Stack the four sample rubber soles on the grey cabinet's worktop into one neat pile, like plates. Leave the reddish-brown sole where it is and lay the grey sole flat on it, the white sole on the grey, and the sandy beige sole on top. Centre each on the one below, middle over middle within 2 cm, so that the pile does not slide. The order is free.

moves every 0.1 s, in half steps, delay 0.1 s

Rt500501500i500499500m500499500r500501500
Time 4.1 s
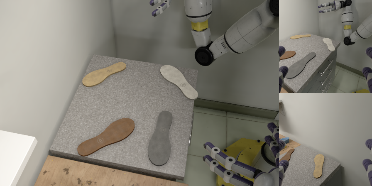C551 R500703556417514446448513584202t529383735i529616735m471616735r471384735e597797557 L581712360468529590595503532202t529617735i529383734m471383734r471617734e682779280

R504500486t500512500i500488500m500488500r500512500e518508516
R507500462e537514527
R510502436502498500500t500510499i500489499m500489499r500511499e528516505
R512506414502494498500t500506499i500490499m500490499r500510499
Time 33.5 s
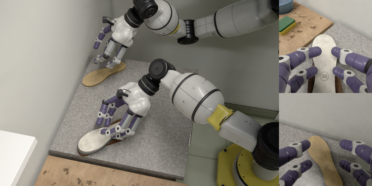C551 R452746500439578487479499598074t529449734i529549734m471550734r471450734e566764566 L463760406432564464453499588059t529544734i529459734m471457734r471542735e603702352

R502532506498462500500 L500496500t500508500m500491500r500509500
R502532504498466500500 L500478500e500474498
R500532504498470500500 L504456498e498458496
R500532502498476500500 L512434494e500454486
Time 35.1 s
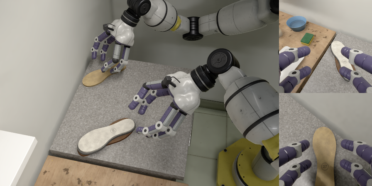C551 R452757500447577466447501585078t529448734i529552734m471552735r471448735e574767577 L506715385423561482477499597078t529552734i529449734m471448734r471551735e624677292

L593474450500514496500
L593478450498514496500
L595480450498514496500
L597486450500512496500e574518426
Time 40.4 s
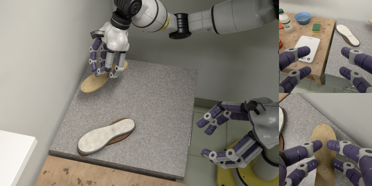C551 R454738465463590479449499586009t529481731i529515730m471531735r471468735e546734548 L555706360421562499499501600078t529552734i529448734m471448734r471551735e662681253

R513488394498500498500e475432475
R515496394494500502500e485466464
R517502394488500508500e497506458
R519510391486500514500e505530460
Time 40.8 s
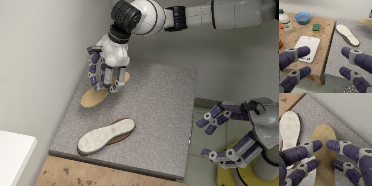C551 R457736441463591481451498587009t529481731i529515730m471531735r471468735e541724538 L555706360421561499499500600078t529552734i529448734m471448734r471551735e662681253

R517520392485500520500e509542466
R517532396485500522500e513550472
R518544404485498520500
R516554418486498518500
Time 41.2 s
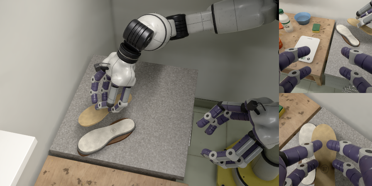C551 R460742415450582474453499588009t529481731i529515730m471531735r471468735e543733530 L555706360421561499499500600078t529552734i529448734m471448734r471551735e662681253

R511558444490498512500
R507560464494498506500
R503550480e512530508
R502538492496498502500
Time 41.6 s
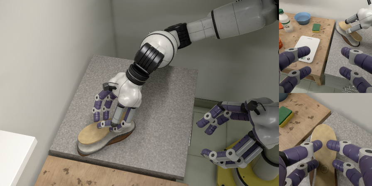C551 R461754406445579471453499588009t529481731i529515730m471531735r471468735e546741527 L555706360421561499499500600078t529552734i529448734m471448734r471551735e662681253

R502524498
R502518500
hold
hold
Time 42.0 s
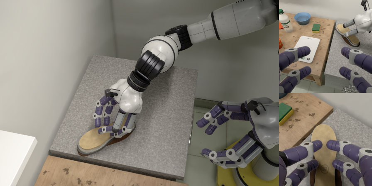C551 R461757405445578470452500588009t529481731i529515730m471531735r471468735e547744529 L555706360421561499499500600078t529552734i529448734m471448734r471551735e662682253

hold
hold
hold
hold
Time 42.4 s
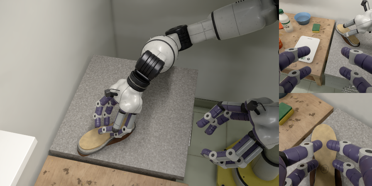C551 R461757405445578470452500588009t529481731i529515730m471531735r471468735e547744529 L555706360421561499499500600078t529552734i529448734m471448734r471551735e662682253

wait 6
R500502500t500498501i500502501m500486495r500514495
R500504500t500487503i500515503m500499498r500502498
Rt500474503i500530504m500514499r500487499
Rt500472502i500533503m500521499r500480499
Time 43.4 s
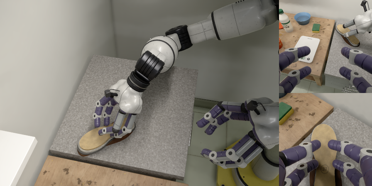C551 R461758405445578470452500588036t529467734i529529733m471533734r471467734e548744529 L555706360421561499499500600078t529552734i529448734m471448734r471551735e662682253

Rm500520501
R502498500t500492500r500490500
R502484502m500503500
R504464504
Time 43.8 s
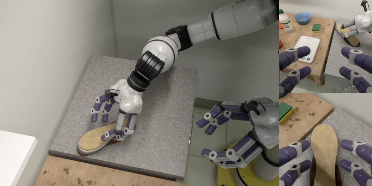C551 R461755406445578470452500588077t529448735i529551734m471552735r471448734e547744529 L555706360421561499499500600078t529552734i529448734m471448734r471551735e662682253

R514444508
R524434513e488470502
R537428523e488470510
R547426531e488470514
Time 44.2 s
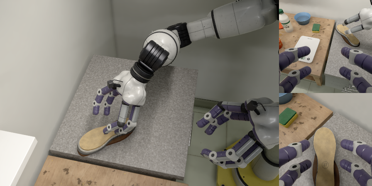C551 R467743408444577469452500588077t529448735i529551734m471552734r471448734e545739530 L555706360421561499499500600078t529552734i529448734m471448734r471551735e663682253

R555428537e490472516
R559434539e492476514
R559444537e492478512
R553456535e494482510
